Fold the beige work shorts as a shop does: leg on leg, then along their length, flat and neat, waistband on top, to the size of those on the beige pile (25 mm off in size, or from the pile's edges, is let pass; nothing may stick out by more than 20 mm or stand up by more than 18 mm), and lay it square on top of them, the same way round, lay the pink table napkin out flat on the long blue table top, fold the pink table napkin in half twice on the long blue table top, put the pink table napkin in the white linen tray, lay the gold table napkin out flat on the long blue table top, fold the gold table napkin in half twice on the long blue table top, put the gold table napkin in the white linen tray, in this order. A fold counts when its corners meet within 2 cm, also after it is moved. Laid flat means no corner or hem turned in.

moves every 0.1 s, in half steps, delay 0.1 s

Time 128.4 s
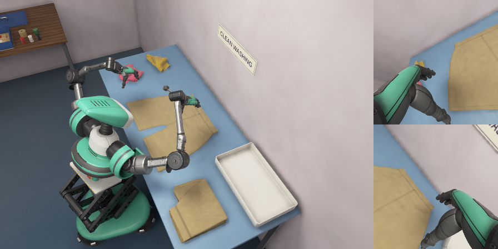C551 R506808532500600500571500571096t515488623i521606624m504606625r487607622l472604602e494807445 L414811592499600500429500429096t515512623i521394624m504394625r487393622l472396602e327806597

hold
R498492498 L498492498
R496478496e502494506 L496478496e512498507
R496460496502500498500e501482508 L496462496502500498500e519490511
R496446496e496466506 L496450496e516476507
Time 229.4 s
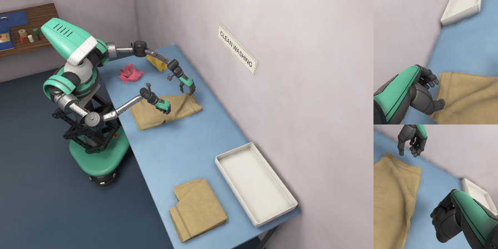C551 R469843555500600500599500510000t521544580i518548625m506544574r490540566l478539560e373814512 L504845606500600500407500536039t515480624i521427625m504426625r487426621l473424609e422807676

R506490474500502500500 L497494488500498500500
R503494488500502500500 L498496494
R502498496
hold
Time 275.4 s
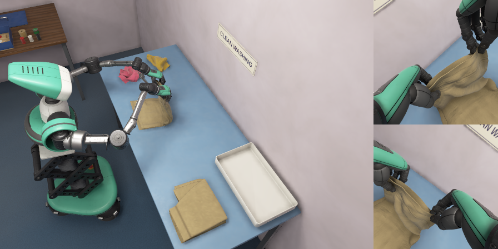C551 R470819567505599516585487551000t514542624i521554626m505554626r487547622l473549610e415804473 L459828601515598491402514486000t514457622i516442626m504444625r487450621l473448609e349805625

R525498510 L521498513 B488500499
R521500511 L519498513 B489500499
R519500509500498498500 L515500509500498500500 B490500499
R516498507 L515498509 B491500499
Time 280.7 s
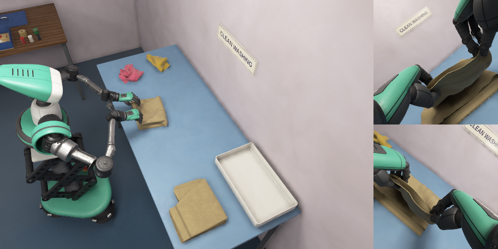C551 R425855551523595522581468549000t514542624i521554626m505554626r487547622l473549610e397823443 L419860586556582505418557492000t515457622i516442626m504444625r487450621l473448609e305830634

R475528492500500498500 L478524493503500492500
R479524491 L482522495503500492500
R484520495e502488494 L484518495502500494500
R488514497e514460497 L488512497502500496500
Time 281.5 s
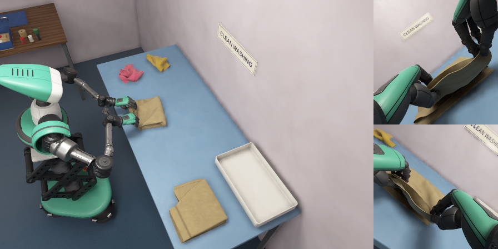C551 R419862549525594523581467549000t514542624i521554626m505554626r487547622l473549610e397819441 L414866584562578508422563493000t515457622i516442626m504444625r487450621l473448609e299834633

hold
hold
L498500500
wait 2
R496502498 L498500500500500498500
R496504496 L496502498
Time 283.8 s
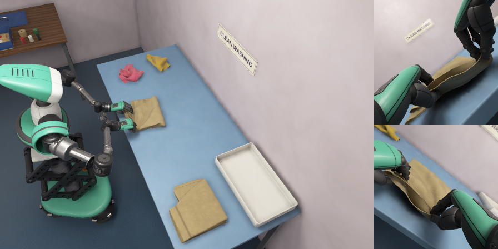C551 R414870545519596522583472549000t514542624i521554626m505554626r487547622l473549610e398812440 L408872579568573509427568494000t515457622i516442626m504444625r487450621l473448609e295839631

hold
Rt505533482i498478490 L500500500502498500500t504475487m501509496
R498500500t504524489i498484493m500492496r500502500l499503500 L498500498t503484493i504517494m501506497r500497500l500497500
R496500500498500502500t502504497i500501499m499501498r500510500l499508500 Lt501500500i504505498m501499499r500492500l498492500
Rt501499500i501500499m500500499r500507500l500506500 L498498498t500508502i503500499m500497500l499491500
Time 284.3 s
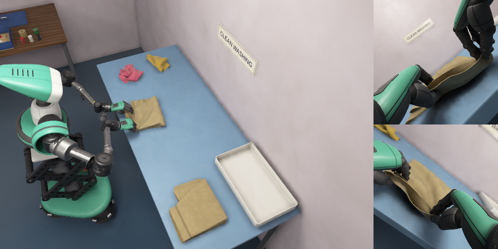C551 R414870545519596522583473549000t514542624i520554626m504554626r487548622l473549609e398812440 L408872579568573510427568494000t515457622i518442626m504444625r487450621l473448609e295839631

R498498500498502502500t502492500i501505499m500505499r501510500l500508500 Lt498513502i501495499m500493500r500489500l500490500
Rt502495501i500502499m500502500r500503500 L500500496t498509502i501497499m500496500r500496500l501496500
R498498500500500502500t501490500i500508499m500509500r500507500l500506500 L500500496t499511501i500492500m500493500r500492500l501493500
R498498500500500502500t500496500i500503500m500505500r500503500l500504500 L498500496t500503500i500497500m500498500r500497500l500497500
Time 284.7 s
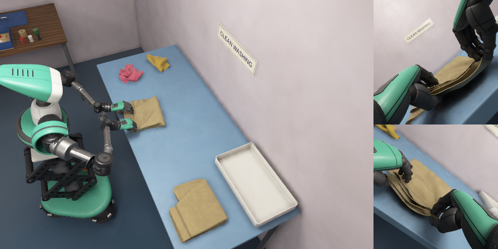C551 R413870545518596520583474549008t515535624i521557625m504558625r488558622l472558609e399811440 L408872579568573510427568494014t515468624i521439625m504438625r487439621l472437609e295840631

R498498500498500502500t500494499i500507500m500507500r500507500l500507500 Lt500505500i500494501m500494501r500493500l500493500
R498498500498500502500t500494500i500507501m500506501r500508500l501508500 L498498498i500496500m500496500
Rt500495500m500505500l500508500
Ri500504500m500503500 Lm500499500
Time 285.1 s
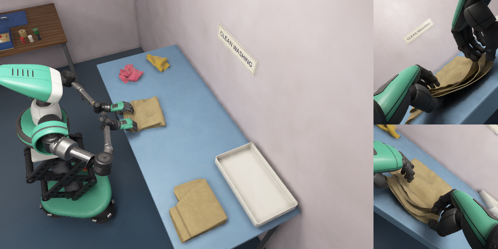C551 R413870545516597520584476549022t515528624i521564625m504565625r487565622l472566610e399811441 L407872578568573510427568494026t515474624i521433626m504433625r487433621l473431610e295840631

hold
hold
R498498498 L494500496
R494498498500500502500 L488500495
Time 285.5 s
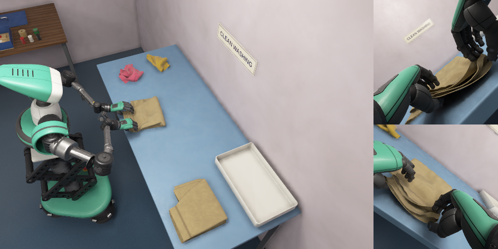C551 R413870545516597520584476549028t515526624i521568625m504568625r487569622l472571609e399811441 L407872578568573510427568494028t514475625i521432625m504432625r487431621l473429609e295840631

R490496497 L477500491500500502500
R486494495500500502500 L471498488
R484490493498500502500 L465498484498500504500
R484486493498500504500 L461498484498500504500
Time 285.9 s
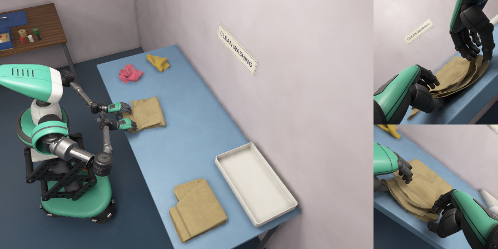C551 R410869544515597520584477549028t515526624i521568625m504568625r487569622l472571609e398811440 L402871576567574510426568494028t514475625i521432625m504432625r487431621l473429609e293840631

R484480493498500504500 L457498487498502506500e481486509
R483474491498498506500 L459494491497502508500e483480511
R492468493499498508500 L470486498495500514500
R499464492499500508500 L480478503493500518500
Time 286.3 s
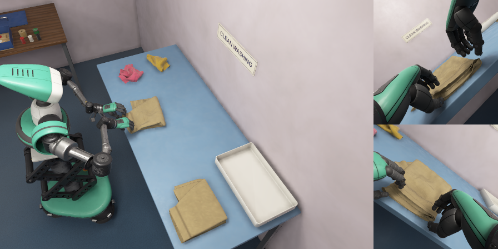C551 R407865542511598518585481550028t515526624i521568625m504568625r487569622l472571609e398809438 L394871574563577508423563493028t514475625i521432625m504432625r487431621l473429609e289837633

R505462492498500506500 L487468509491500521500
R507464488496500506500 L491460511491500521500
R509464485496500506500 L493454510493500520500
R511466483498500506500 L495456510495500518500
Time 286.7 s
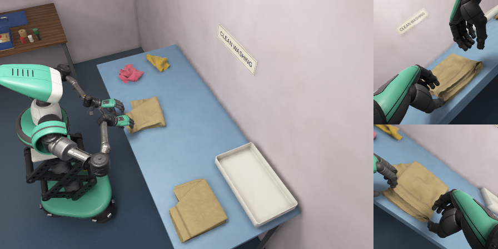C551 R408858541507598517585485550028t515526624i521568625m504568625r487569622l472571609e397805435 L391865575552585504415553490028t514475625i521432625m504432625r487431621l473429609e288831636

R511466481498500506500 L497470508497500512500
R511466481498500506500 L498486504
R507478490498500504500
hold
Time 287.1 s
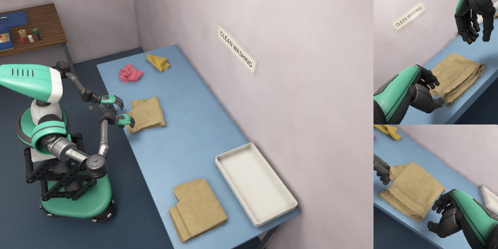C551 R410850536502599516586490550028t515526624i521568625m504568625r487569622l472571609e395801431 L390859577544590502411544489028t514475625i521432625m504432625r487431621l473429609e289826638

R500500500
hold
Ll500499500
R502496500 L504492500498500504500
R508494503498502498500t500499500i500501500m500501500r500501500l500501500 L508484501499500508500t501501500i500499500m500499500r500499500
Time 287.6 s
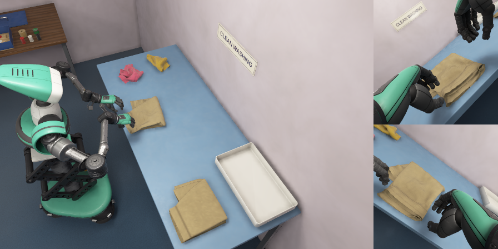C551 R410850536501599515586491550028t515526624i521568625m504568625r487569622l472571609e395801431 L390859577544590502411544489028t514475625i521432625m504432625r487431621l473429609e289826638

R517492509496504498500 L514474507499500514500
R523492513496504498500t500498500i500502500m500502500r500502500l500502500 L523470511497500520500t500502500i500498500m500498500r500498500l500498500
R533490518494504498500 L537468516496500524500t500501500e548478503
R543492521494506496500t500498500i500502500m500502500r500502500l500502500 L547470521496500526500t500502500i500498500m500498500r500498500l500498500
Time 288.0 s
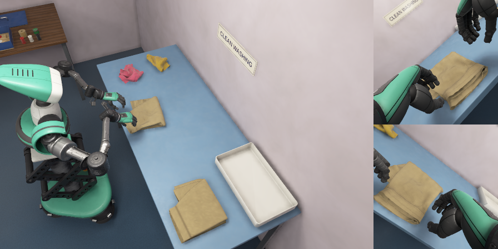C551 R414849538503599513587491549031t515524624i521570625m504570625r487570622l472572609e396800433 L393854578533594500406533489031t515476625i521430625m504430625r487430621l473428609e294824638

R550494525494506496500 L556474524496500526500t500501500
R552498525494506496500t500498500i500502500m500502500r500502500l500502500 L560480526496502526500t500502500i500498500m500498500r500498500l500498500
R554498527496504498500t500498500i500501500e514490537 L560488528498502524500
R556500528496504502500t500498500i500502500m500502500r500502500l501502500 L560494528497500520500t500502500m500498500r500498500l500498500
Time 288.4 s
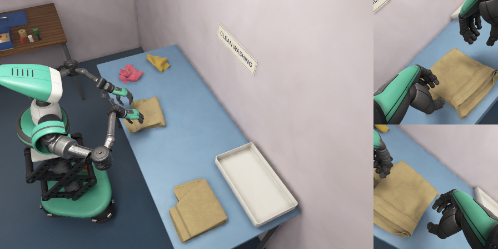C551 R425848543505600508589492545035t515522624i521572625m504572625r487572622l472574609e400799441 L404850584515599497402514489035t515478625i521428625m504428625r487428621l473426609e307821637

R554504529496502504500i500501500 L560502530497500514500i500499500
R552504529498500506500t500498500i500501500l500502500 L560504532497500510500t500502500i500499500r500498500l500499500
R548510529499500508500i500501500m500501500 L556508534499500508500i500499500m500499500e535492484
R548512529499500508500t500498500m500501500r500501500 L554510537498500506500i500499500m500499500l500499500
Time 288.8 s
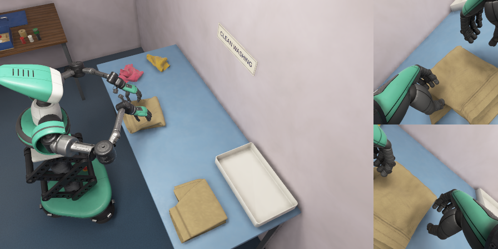C551 R436849549501600505589497545038t515521624i521573625m504573625r487574622l473576609e402798449 L417850590503600495401503489038t515480625i521427625m504427626r487426621l473424609e318821633

R546516529498500506500i500501500 L554510537498500506500i500499500
R544518529498500506500i500501500m500501500r500502500l500501500 L552516537498498506500t500501500i500498500m500499500r500499500l500498500
R546516529498502504500t500499500 L554514537498498504500i500499500
R544516529498502504500t500499500i500501500m500501500l500502500 L554514537498500504500t500502500i500499500m500499500
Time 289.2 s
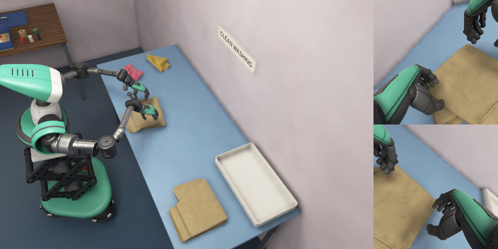C551 R446852555495600503589503545041t515519624i521574625m504575625r487575622l472577610e404799458 L428853598498600494401497489040t515481625i521425625m504425626r487425622l473423610e325819629

R542518529498500504500m500501500 L552514537498500504500m500499500
R542518529500500504500t500499500i500501500m500501500r500501500 L550516537498500504500i500499500m500499500r500499500l500499500
R544518529500500504500m500501500 L552518537500500504500
R544518529498500504500t500498500i500501500m500501500 L552518535500500504500t500501500i500499500m500499500
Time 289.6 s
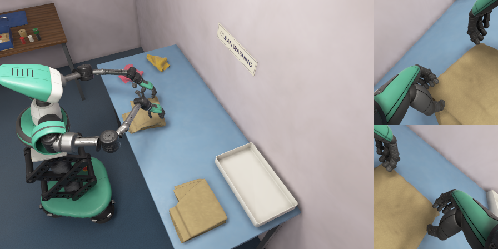C551 R454856560492600502589506544042t515518624i521575625m504576625r487576622l472578610e405801469 L438856604495600492401494489042t515482625i521425625m504424626r487424622l473422610e334819623

R538516526498500504500 L546518531500500504500
R531514522 L540514529500500504500
R525510516500500502500 L529510522
R517506511 L521506513500498500500
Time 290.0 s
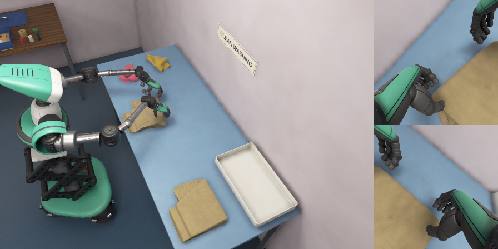C551 R462859566488599501589510544045t514517624i521576625m504576625r487577622l472579610e403803480 L448860611491599492401490490044t514483625i521424625m504424626r487424621l473421610e344816614

R508502505 L510504507
hold
hold
hold
hold
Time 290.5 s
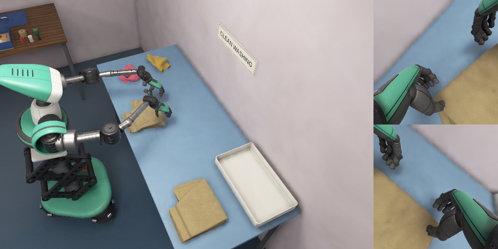C551 R464860567488599501589511544045t514517624i521576625m504576625r487577622l472579610e403804484 L451860613491599491401490489044t514483625i521424625m504424626r487424621l473421610e347814610

R500504500 L500504500
R500508502 L500510500
R500516502 L500516498500500502500
R502520500 L502520498
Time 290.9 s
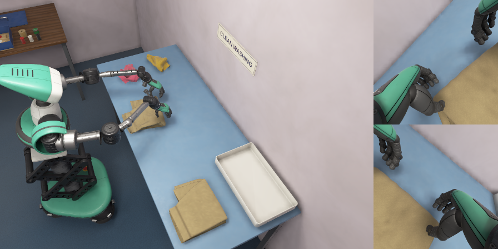C551 R464862568488599501589510544045t514517624i521576625m504576625r487577622l472579610e402805484 L451862613491599491401490489044t514483624i521424625m504424626r487424621l473421610e347815610

R502526500 L504524496
R502528502500500502500 L504528498
R502530502 L504530498500502502500
R502528502 L502532498
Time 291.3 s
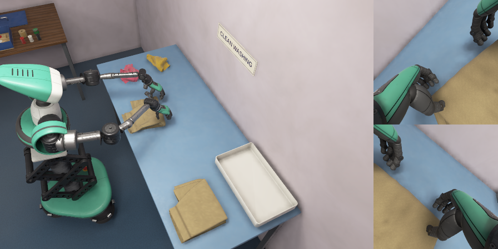C551 R465867568487599501589511544045t514517624i521576625m504576625r487577622l472579610e402807486 L452867613490599491401489489044t514483625i521424625m504424626r487424621l473421610e348816608

R502526502 L502526498
R502524500 L502524498
R500518500 L502516498
R500512500 L502512498
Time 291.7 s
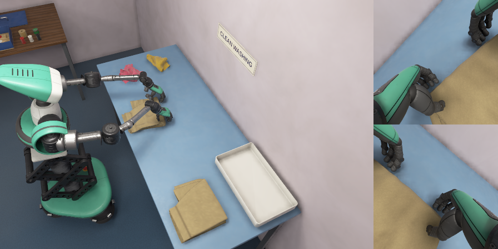C551 R465872568487599501589511544045t514517624i521576625m504576625r487577622l472579610e401810488 L452873612489599491401488489044t514483624i521424625m504424626r487424621l473421610e350817604

R500506502t501501500
L500502500t501500500
hold
hold
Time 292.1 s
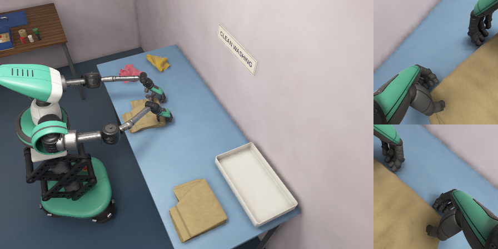C551 R465874568487599501589511544045t515517624i521576625m504576625r487577622l472579610e401811488 L453874612489599492401488489044t515483624i521424625m504424626r487424621l473421610e351818603

hold
R500502498 L500502500
hold
R500502500 L498502498
R500502502 L498504498
R498504500
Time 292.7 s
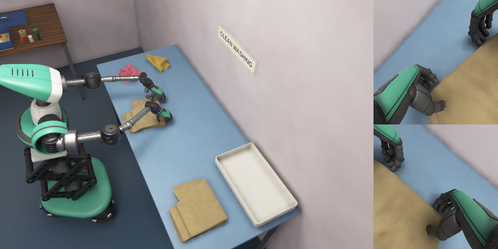C551 R465874568487599501589511544045t515517624i521576625m504576625r487577622l472579610e401811488 L452874612489599492401488489044t515483624i521424625m504424626r487424621l473421610e351818603

hold
Rt500501501 L500504500
R500502502
Lm500499500
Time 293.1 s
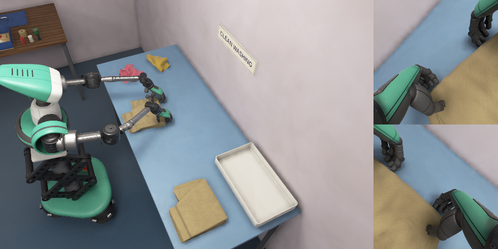C551 R465875568487599501589511544044t515517624i521576625m504576625r487577622l472579610e401811488 L452875612489599492401488489044t515483624i521424625m504424625r487424621l473421610e350818603

R500504500
L500506500
Rt500500499
hold
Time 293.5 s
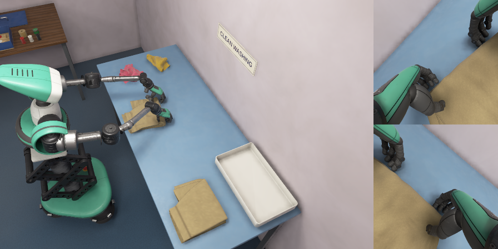C551 R465875568487599501589511544044t515518625i521576625m504576625r487577622l472579610e401811488 L452875612489599492401488490044t515483624i521424625m504424625r487424621l473421610e351818603

L498504500
Rt500499500 Lm500498501
hold
Rr500498500l500498500 Lt500499500i500501500m500501501r500501500l500501500
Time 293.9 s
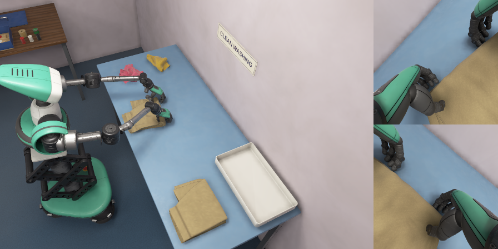C551 R465875568487599501589511544044t515517624i521576625m504576625r487577622l472579610e401811488 L452875612489599492401488489044t515483624i521424625m504424625r487424621l473421610e350818604

R500502500t500505500i500498500m500498500r500494500l500494500 Lt500495499i500502500m500501500r500505500l500505500
Rt500502500r500497500l500499500 Lt501490499i500505500m500502500
R498502500t500504500r500496500l500496500 L498506500t501483497i499508499m500504499r500504500l500504500
R498502500t500512498i499494499m500497499r500497500l500497500 Lt501480496i499510498m500506499r500503500l500503500
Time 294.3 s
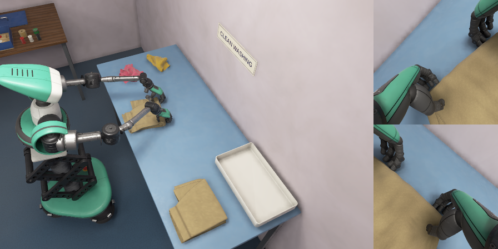C551 R465875568487599501589511544042t515518624i521574625m504575625r487573622l472575610e401811488 L452875612489599492401488489037t515478624i521427625m504425625r487428621l473426610e350818604

R500504500t500502500i500499500m500499500r500499500l501499500 L498504500t499504501i500498501m500502501r500498500l500498500
Rt500505500i500497500m500498500r500497500l501497500 Lt499510502
Rt500507499i500496500m500497500r500497500l500497500 L500506500t499514502i501493501
Rt500505499i500496499l500496500 Lt500511501i500498500m500498500
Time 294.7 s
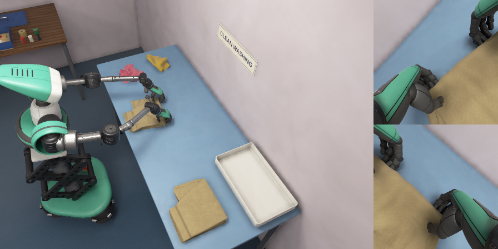C551 R465875568487599501589511544035t515523624i521572625m504573625r487570622l473572610e401811488 L452875612489599492401488489032t515475624i521427626m504429625r487427622l473425610e350819604

R500504500500500500500i500498500r500497500l500497500 Lt500509501
Rt500502500i500499500m500499500 Lt500503501i500501500m500499500r500502500l500501500
Rt500501500i500500501r500500499l500500499 Lt500494499i500503499m500501500r500507500l500507500
R500504500t500499500i500501500m500501500r500503500l500503500 L498504500t501487498i500506499m500503500
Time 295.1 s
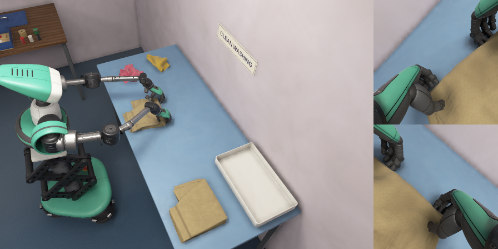C551 R464875568486599501589512544030t515525624i521569625m504570625r487566622l472568610e401811488 L452875612489599492401488489039t515481625i521426626m504428625r487427622l473424610e350819604

Rt500498500i500502500r500505500l500505500 L498506500t501482496i500508498m500505499
Ri500499500r500502500l500502500 Lt502482496i500508499m500505499
R500504500t500503500i500496500m500499500r500496500l500496500 Lt502481495i500510498m500506499r500502500l500502500
Rt500509499i500493499m500497500 L500504500t501488497i500506499l500503500
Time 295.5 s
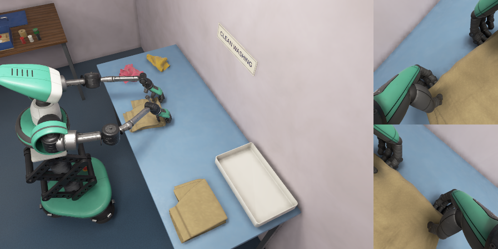C551 R464875568486599501589512544032t516524624i521571625m504571625r487570622l472572609e401811488 L452875612489599492401488489020t516468622i521433624m504432624r487433621l473431610e350819604

Rt501514497i500492498m500496499 Lt500496499r500503500l500504500
R500504500t501516496i500492498m500495499r500498500l500498500 Lt499500501i500502500r500503500
Ri499493498r500498500l500498500 L498506502t499503501i500501500m500500501r500501500l500501500
R500504500t501511497i499493498m500496499l500498500 Lt498510503i500498501m500499501r500498500l500497500
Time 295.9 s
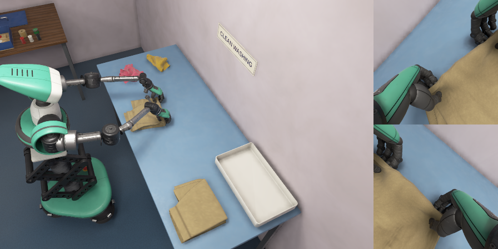C551 R464875568486599501589512544018t516533622i521564624m504567624r487565622l472567609e401811487 L452875612489599492401488489011t517462621i521436624m504436624r487436622l473435610e350819605

R498504498t500509498i499493499r500497500l500498500 Lt499506502r500502500l500501500
Rt501511496i500492498m500496499l500498500 L496504500t499500501i500502500m500501500
Rt501512496i500491498m500496499r500497500l500498500 Lt500493498i499506498m500503499
R498506498t501514495i500490497m500495499r500497500l500497500 L496506502t501486495i499510497m500505498l500502500
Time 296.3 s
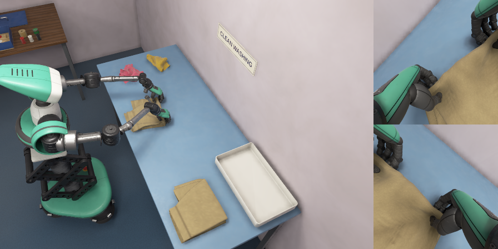C551 R464875568487599502589511544010t516539621i520562624m504564624r487563622l472565609e401811487 L451875612489599492401488489015t516464622i521434625m504435625r487437622l473435610e349819605

Rt501515495i500489497 Lt501483494i499511497m500506498
R498504498t502518492i499487496m501495499r500497499 L498506500t502481492i500512496m500506498
Rt502520491i499485495m501494498l500498500 L498506500t502479490i500515495m500507498r500501500
Rt502521490i499484494m500493498r501497499 L496506502t502478490i500516495m500508498r500502500l499502500
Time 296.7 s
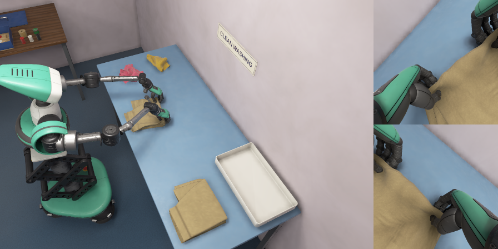C551 R463875568487599502589511544006t517541621i521561624m504561624r487561622l472562609e401811486 L451875611489599492401488489006t517458621i521437624m504438624r487439622l473437610e349820606

R498506498t502522489i500483494m500493498r501497500 Lt502479490i499516495
Rt502523489m500493498l501498500 Lt502478489i499517494r500502500
Rt502524489i499482494r500497500 Lt502478489i499518494m501510497r501503500l500502500
R498506498t502524488m500492497r500496499 L496506502m501510496
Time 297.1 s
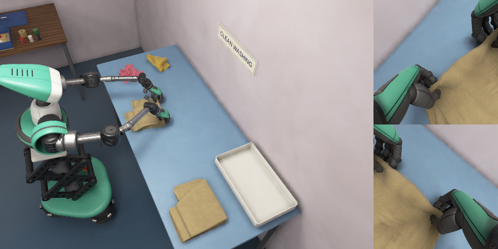C551 R463875568487599502589511544005t517541621i522561625m504560624r488560622l472559609e401811486 L451875611489599492401489490004t517456621i521436625m503437625r487440622l472439610e348820607

Rt502524488i499481493l500499500
R498506498t502525488r500496499l500498500 L496506502t502478489i498519493r500502500l500501500
R498506498m501492497 Lm500510496
R498506498
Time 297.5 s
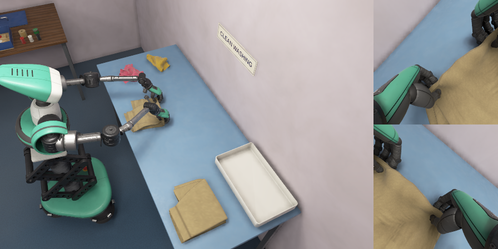C551 R463875568487599502589511544004t517541622i522561625m503560624r487558622l473557609e402811485 L450875611489599492401489490003t517456621i521436625m504438625r488442622l472441610e348820607

Rt502526487i498480492m501491497 L498508502i499520493l500501500
Rr500496499
R500506498l500499500 L498506502m501511496r500502499
Lt502478489
hold
Rr501497499 Lt502477488l500501500
Ri498479492
hold
Li500521492
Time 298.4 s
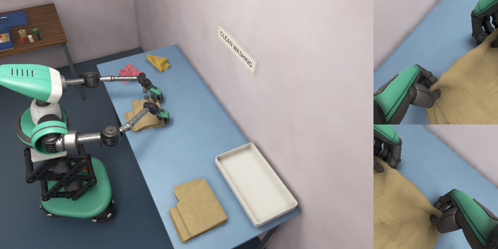C551 R463875567487599502589511545004t517541622i521561625m504559625r487557622l473556609e402811485 L450875611489599491401489490003t517455621i520436626m503438625r487443622l472442610e347820607

R500506498m500491497
Rr500497499
Rl500499500
Rt503527487i501479492m501491496
Rr501497499
Rt503527486
R500502498t502528486i500478491m500490496r501496499l500499500 L498504502
R498496498498502502500r500496499 L496498502500498502500
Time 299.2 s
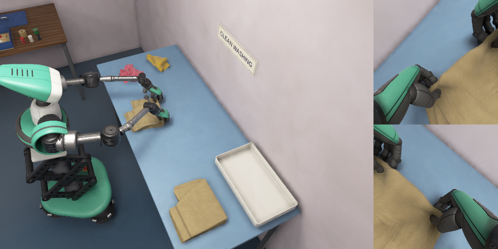C551 R463875567487599502589511545004t517541622i520561626m504559625r487556622l473555609e402811485 L450875611489599491401489490003t518455621i522436626m504438626r487443622l472443610e347820607

R496486498 L494488500
R492476499r500496499 L492476499
R490464497i497478491 L490464499
R490454495 L490456497m501511496
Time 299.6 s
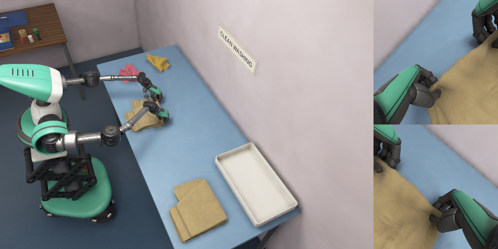C551 R462872567486599501589512544004t518541623i523561626m504558625r487555623l472554610e402809484 L449872611488599491401488489002t518455621i522437626m504439625r487443622l472443610e346820609

R488452495l500499500 L488452495r500501500
R486454495t501529485i496478491 L484452495
R482456495500498500500m501490496 L482454495500498500500t502476487r500502500
R478454495 L480456493l500501500
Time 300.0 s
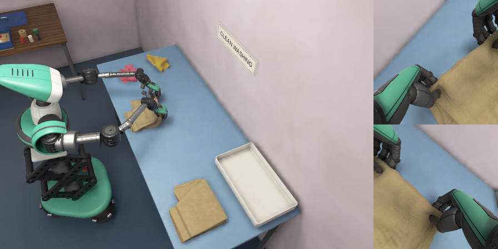C551 R460863566486599501589512544004t519541623i524560626m504558625r487555623l472554610e403805480 L447863610489599492401488489002t518456621i522437625m504440626r487444622l472443610e344818614

R478456493500498498500i495478491r501497499 L477456491500498498500
R477456491r501496499 L475456492
R477458491i496477491 L475458492
R477458491t501529485 L476456494500500500500
